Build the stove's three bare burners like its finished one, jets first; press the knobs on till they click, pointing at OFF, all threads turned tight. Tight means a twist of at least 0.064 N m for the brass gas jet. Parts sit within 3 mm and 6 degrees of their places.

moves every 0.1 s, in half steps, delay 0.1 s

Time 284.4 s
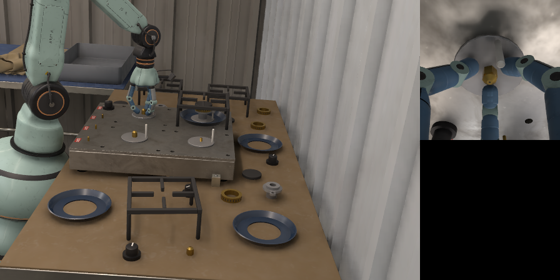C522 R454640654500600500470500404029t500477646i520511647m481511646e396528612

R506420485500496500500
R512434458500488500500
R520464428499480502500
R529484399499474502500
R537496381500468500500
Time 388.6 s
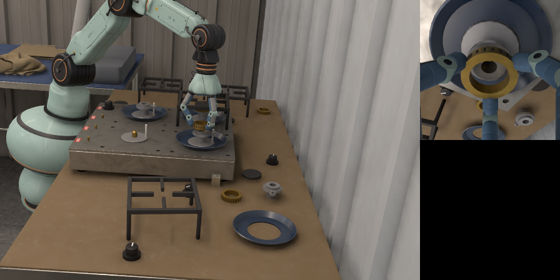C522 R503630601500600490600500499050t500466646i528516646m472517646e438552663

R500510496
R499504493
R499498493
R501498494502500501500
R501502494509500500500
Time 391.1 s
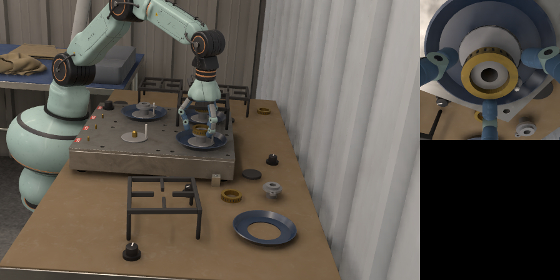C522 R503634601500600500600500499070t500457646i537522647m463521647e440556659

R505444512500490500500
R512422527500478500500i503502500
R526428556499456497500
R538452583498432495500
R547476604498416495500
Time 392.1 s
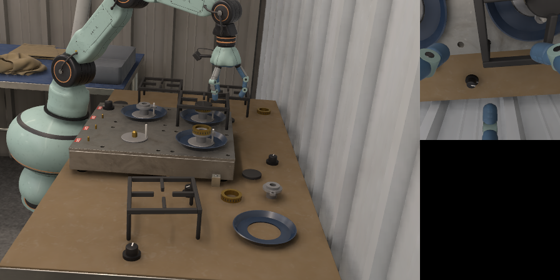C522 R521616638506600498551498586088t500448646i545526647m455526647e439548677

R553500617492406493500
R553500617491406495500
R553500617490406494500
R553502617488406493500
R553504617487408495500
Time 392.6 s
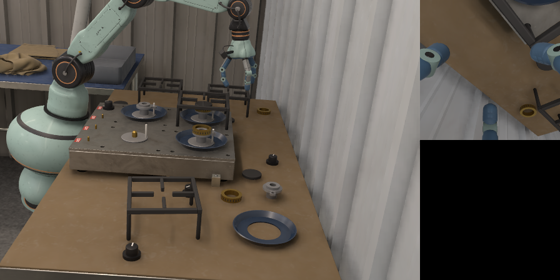C522 R536616670513599497463507593088t500448646i545526647m455526647e443549688

R553510614487408495500
R554530615484406496500
R554552615484412496500
R553570617490444494500
R553582617495474493500
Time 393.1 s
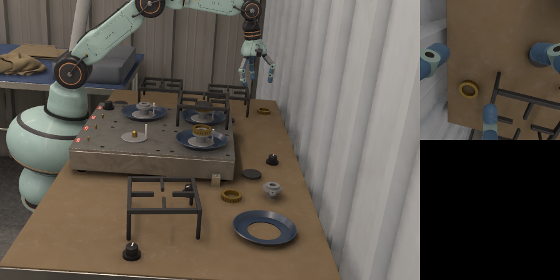C522 R552622702518598496406518528088t500448646i545526647m455526647e453558700

R553586614499492493500
R554586613500500491500
R549580601500502491500
R540570584501502494500
R525548553
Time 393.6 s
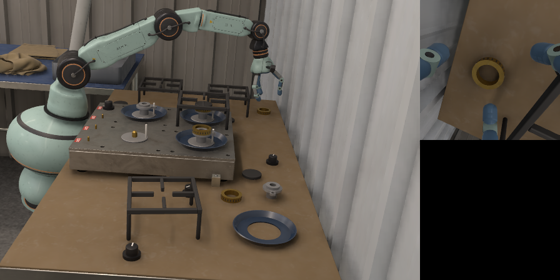C522 R566644733524597496404525516088t500448646i545526647m455526647e466581715

R513526526502502497500
R507508508
hold
hold
hold
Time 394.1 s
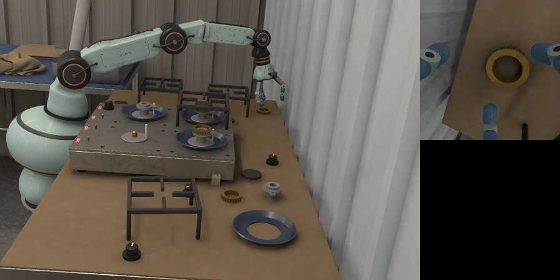C522 R570651741526596496405526517088t500448646i545526647m455526647e470591720

hold
hold
R501500498
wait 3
R502518501
R504534505
R503540504497500501500
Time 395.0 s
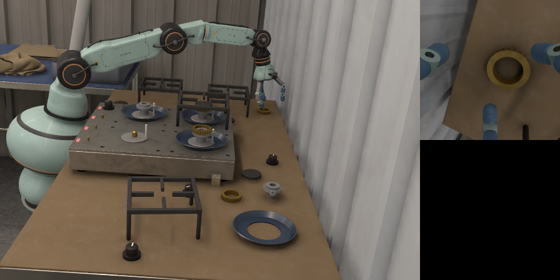C522 R570653741526596496405527517088t500448646i545526647m455526647e470592720

R502534501
R500526500
R500518500
hold
hold
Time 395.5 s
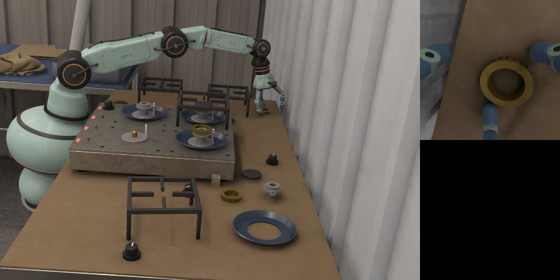C522 R571661742526596495405526517088t500448646i545526647m455526647e471595721

Rt500512500i490494500m510494500
Ri489494500
R500504500500500500500t500512500m510494500
Rt500511500i489494500m511494500
Rt500509500i490495500m511495500
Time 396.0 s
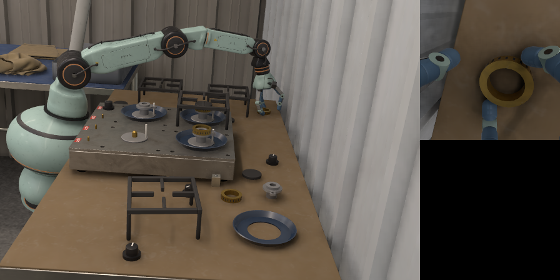C522 R570661742526597496405526517068t500460646i537521647m462521647e471595721

R503502499t500504500i495498500m502500500
Ri497499499m504499499
Rt500504499i490495497m511495497
Rt500511496i483491494m519490494
R500500500500500500500t500514495i477488492m523488492
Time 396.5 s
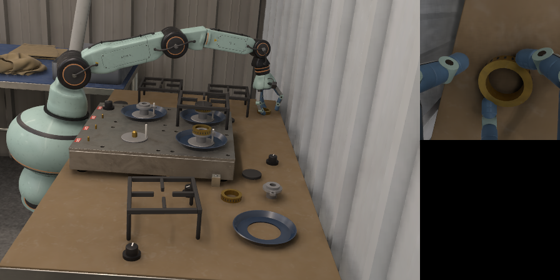C522 R571661742526597496405526517056t500468646i533518647m466519647e471595721

hold
R500498500
Rt500499500i481497494m520496494
Rt500497502i483498495m518497495
Rt500496502i484499496m517498496
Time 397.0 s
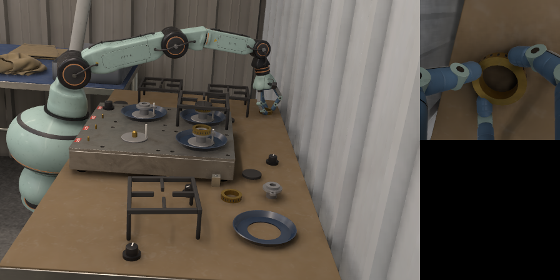C522 R571662742526597496405526517042t500482641i532510646m466512646e471595721

R500498500i483499495
Ri484499495
hold
Rt500501500i482498495m519497495
Rt500502499i481497494m520496494
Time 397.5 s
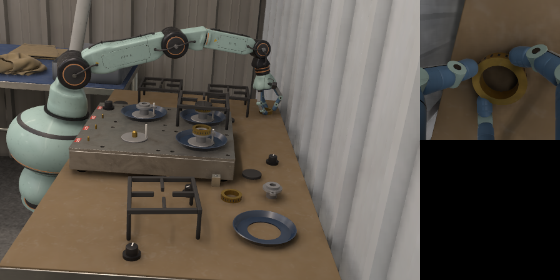C522 R571661742526597496405526517045t500478643i532511646m466512646e471595721

Rt500503499i480496494m521495494
Rt500502499m520496494
Ri481497494
Rt500499500i482497495m519497495
Rt500498501i483498495m518497495
hold
Rt500501500i482497495m519497495
Rm519496494
Rt500501499
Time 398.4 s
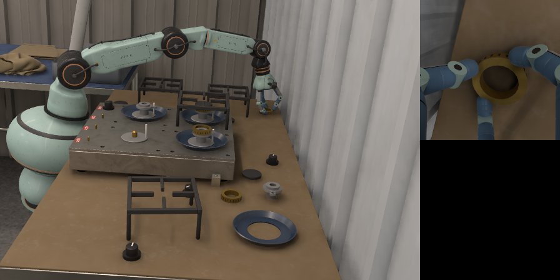C522 R571661742526597496405526517044t500479643i532511646m467512646e471595721

Rm518497495
Rt500499500i483498495
Rt500501500i481497494m519497494
Rt500502499i479496493m521495493
R499494497t500503499i478495493m522495493
R498482495t500502499i479495493
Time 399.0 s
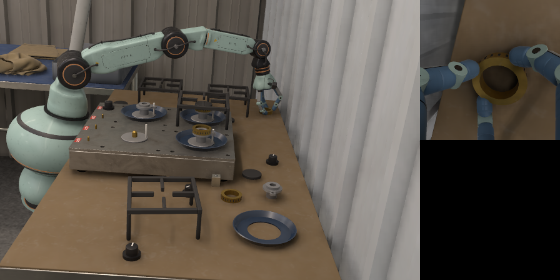C522 R571661741526597496405526517043t500480642i532511646m467511646e471595721

R496480486i479496493
R493486475t500499500i480496494m520496494
R489492462i481497494m519497494
R486496451t500498501
R486498444t500500501i480496494m520496494
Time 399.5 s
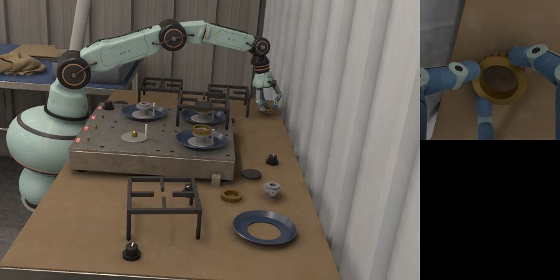C522 R569658735526597496405526517043t500480642i532511646m467511646e469588717

R486500444t500501500i479496493m522495493
R487500449t500502499
R488502456t500501500i480496494m520496494
R493506468t500499501i481497495m519497495
R495512484t500498501i482498495m518497495
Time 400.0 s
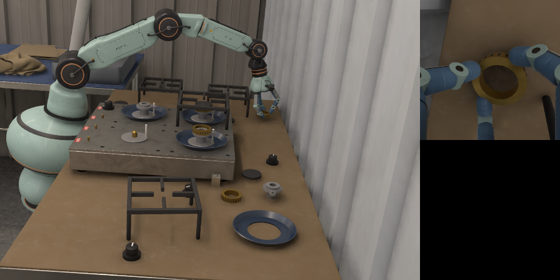C522 R566658722526597496405526517043t500481642i532511646m467511646e466578710

R497512494t500497501i483498496m517498496
R499510497t500497501i484499496m516499496
R500506500i485499496m515499496
R500504500t500501500i482498495m518497495
Rt500503499i480496494m520496494
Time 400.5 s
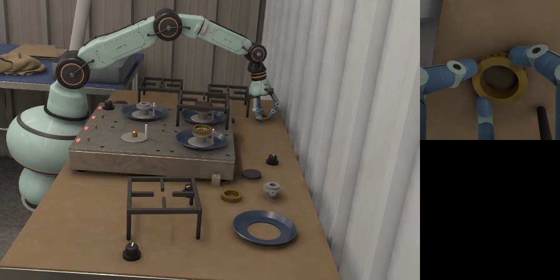C522 R565661719526597496405526517045t500477643i532511646m467512646e466577709

Rt500504498i479496493m521495493
Rt500502499i480496494m520496494
Rt500499500i490498498m510498498
Rt500498501i500500501m500500501
Rt500496501i502501500m498501500
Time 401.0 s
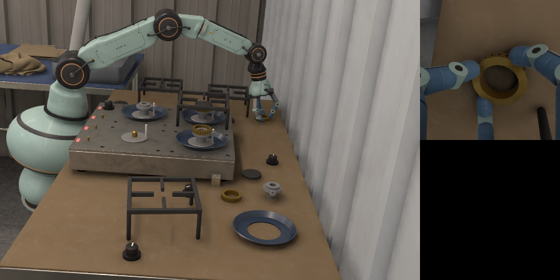C522 R565661719526597496405526517044t500480642i533511646m466512646e466577709

Rt500495501i503502500m497502500
Rt500485502i507507500m492507500
Rt500475503i514514500m485514500
Rt500478502i509511500m491511500
Rt500486501i507509500
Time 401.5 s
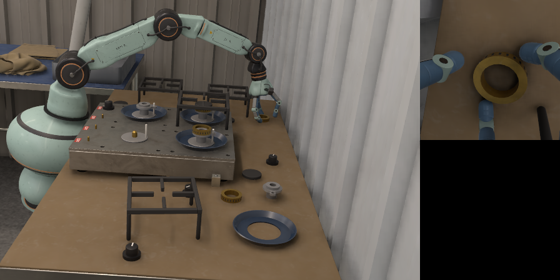C522 R565661719526597496405526517075t500458646i542520647m456521647e466577709

Ri504507500m498506500
Rt500497500i504507500m499506500
Ri503507500
Ri503506500
Rm499504500
Ri502505500
hold
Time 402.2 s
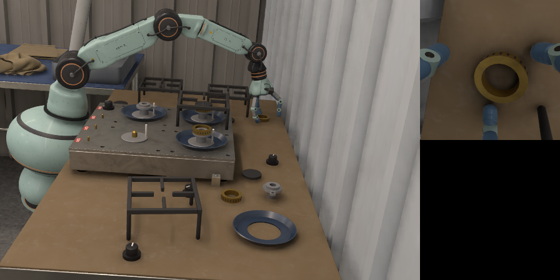C522 R565661719526597496405526517089t500448646i546527646m454527646e466577709

hold
R498494499t500503500i497499500m503498500
R497480501t500509500i489494500m510493500
R497462501503506506500t500515499i481488498m518488498
R492454502506512515500t500517497i478486495m522487495
R487470502508518523500t500494501i507503501m494503501
R486488501509520528500
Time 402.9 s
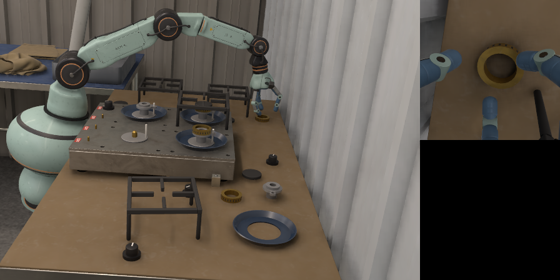C522 R564654720521598497405521522053t500463645i528517644m471517644e466578708

R488500500508516523500
R492504502504510514500t500496500
hold
hold
hold
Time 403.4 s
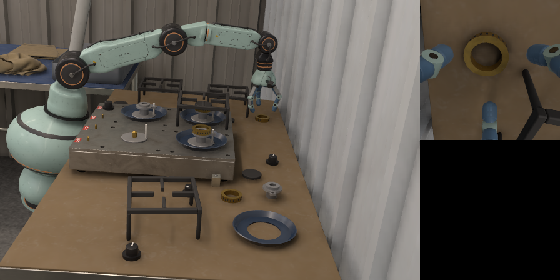C522 R561652720504600500406504534081t500451647i542524647m458524647e472590708

hold
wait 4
R505518498t500505500i496498500m504498500
R513536498
R511542497t500505500i496498500m504498500
R505536498t500505500i496497500m505498500
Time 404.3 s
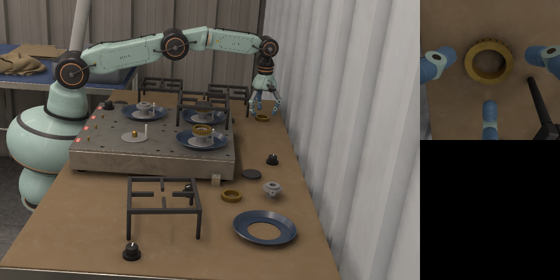C522 R562656720504600500406504534076t500455647i540523647m460523647e473594708

R500524500t500505500i496497500m505498500
R500516500t500505500i495497500m505497500
R500508500t500505500i495497500m505497500
Rt500505500i495497500m505497500
Rt500505500m505497500
